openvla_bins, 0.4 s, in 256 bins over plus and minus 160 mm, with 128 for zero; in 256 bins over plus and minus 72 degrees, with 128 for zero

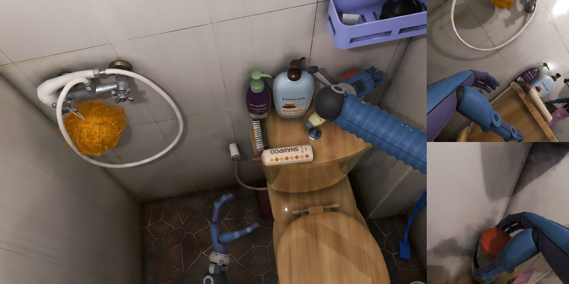R 405 -172 1135, 16 -8 98, 88 -43 -18, 100, tips 15 -14 142, 23 100 143, 6 102 143, -11 100 138. L 91 219 1205, 72 -69 -4, 62 66 -42, 108, tips 15 20 141, 23 -103 142, 6 -103 142, -11 -104 138. Camera 1859, -14 -43 -89

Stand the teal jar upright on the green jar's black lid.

126 126 114 128 128 128 224 128 127 128 128 128 128 128 128 128 129 128 128 128 128 128 128 128 128 237 128 128 128 128 128 128 128 128 128 128 128 128
